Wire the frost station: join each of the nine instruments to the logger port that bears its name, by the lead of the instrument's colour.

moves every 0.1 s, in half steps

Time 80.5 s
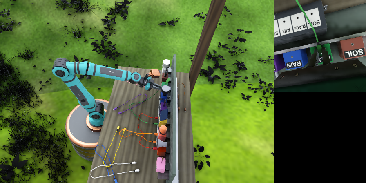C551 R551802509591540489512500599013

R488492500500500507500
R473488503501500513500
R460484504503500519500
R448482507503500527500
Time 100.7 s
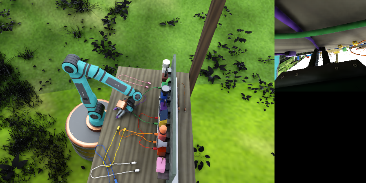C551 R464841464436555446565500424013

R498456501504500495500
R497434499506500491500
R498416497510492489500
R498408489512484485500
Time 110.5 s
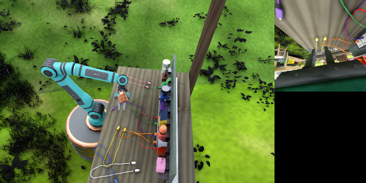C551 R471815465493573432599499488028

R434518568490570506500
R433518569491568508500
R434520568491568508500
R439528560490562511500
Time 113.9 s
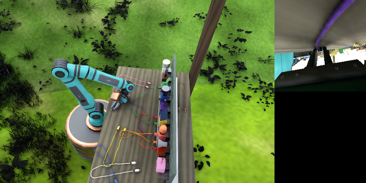C551 R452842485442557442571500429013

hold
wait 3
R499490498
R500482496500498500500
R499472484502490499500
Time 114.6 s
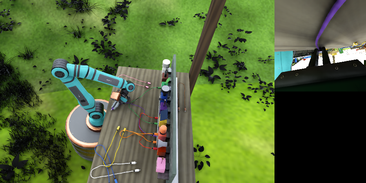C551 R452840484442557442571500430013

R498466471503480498500
R498464449506464494500
R499464432507452493500
R502468413507442493500
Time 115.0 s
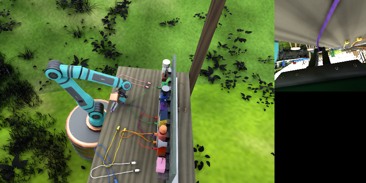C551 R452835475457561434584501446013

R505472407509438492500
R512470411508434495500
R523464421507432496500
R540454436503432498500
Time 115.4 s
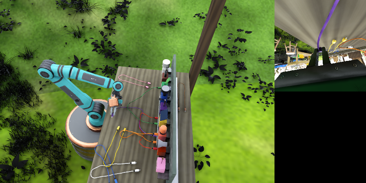C551 R454829460486567427598501482013

R555446448502432496500
R571438462501432497500
R579432468501430497500
R585432477499430498500
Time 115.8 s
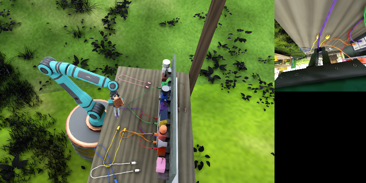C551 R466819453516568428597501522013

R588434482499432498500
R592444491498432497500
R597452500501432497500
R602460511501432497500
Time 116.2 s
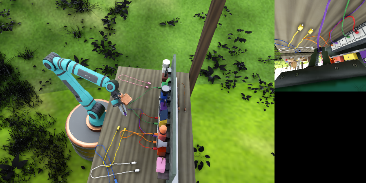C551 R482810451543568441581500559013

R604466519501432497500
R606470525501432497500
R606472525501432497500
R607472527501432497500
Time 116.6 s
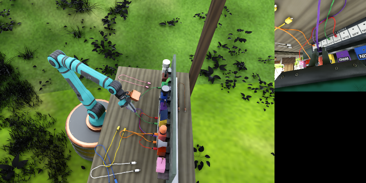C551 R500805455563568462551500586013

R607474527501434497500
R609478523500442493500
R611482517500452488500
R611490507498466482500
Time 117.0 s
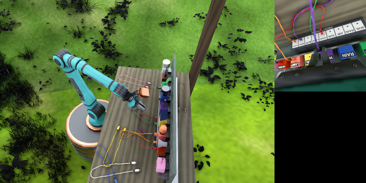C551 R519801459575565485520500598013

R607496501497478481500
R592500496498490482500
R575502495500496486500
R552500496
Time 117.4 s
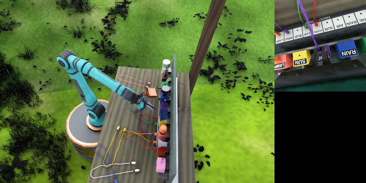C551 R535801458581557490513500599013

R531500497
R513498499499500498500
hold
hold
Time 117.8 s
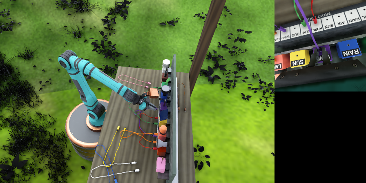C551 R537801457582556489513500599013

hold
R501498502
R506496501
R509496499499498498500
R511496498
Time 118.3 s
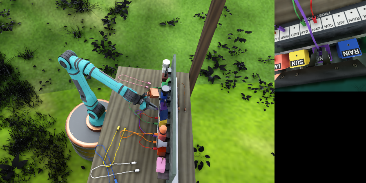C551 R538801458582556490513500599013

R511498498
R512498500
R512498500
R513496499
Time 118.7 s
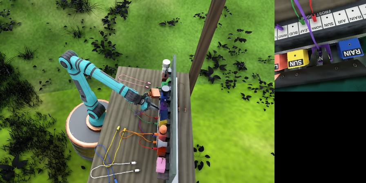C551 R541801457582556490512500599013

R513496499
R515498498
R516498499
R518498498
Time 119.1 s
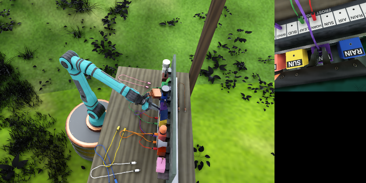C551 R542801457582556490512500599013

R516498499
hold
R500498500499500498500
hold
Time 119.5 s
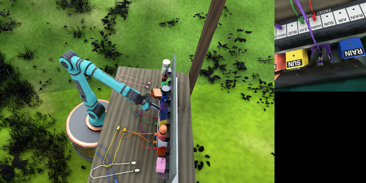C551 R542801457582557490512500599013

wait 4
R498498501500500500500
hold
hold
hold
R498498501500500500510
R498498501500500500509
hold
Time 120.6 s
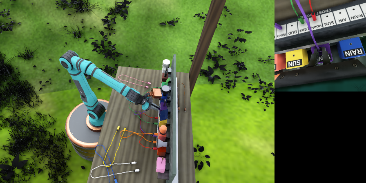C551 R542801457582557490512500599013

hold
hold
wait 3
R497496499
R496492500501500497500
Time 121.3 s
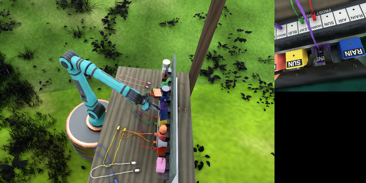C551 R542801457582557490512500599022

R488486500
R473480503
R456474505500500504500
R434472509502500511500
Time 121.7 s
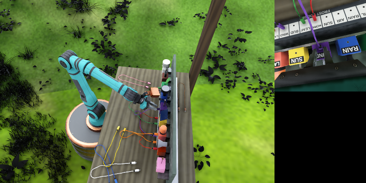C551 R537798457581557490512500599022

R414472507501500516500
R397482502501498521500
R385494488502494525500
R381512469502488529500
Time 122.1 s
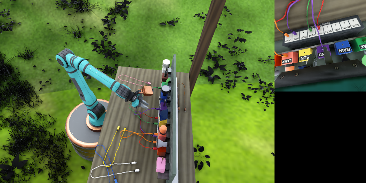C551 R520796457574567492510500600022

R380524449503482531500
R378534435502478532500
R379538425500476533500
R377542422498476534500
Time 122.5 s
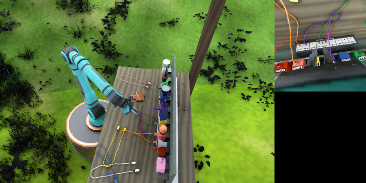C551 R499801446561580502497500600022

R377544419498476534500
R376544420497476533500
R377544422497476533500
R376544420494474532500
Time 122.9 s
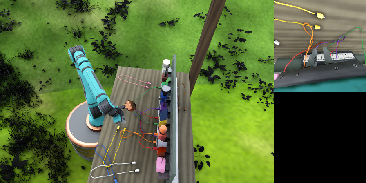C551 R477809433544589508482500598022

R377542419493474533500
R377542419490474533500
R376542420490476533500
R376544420490476533500
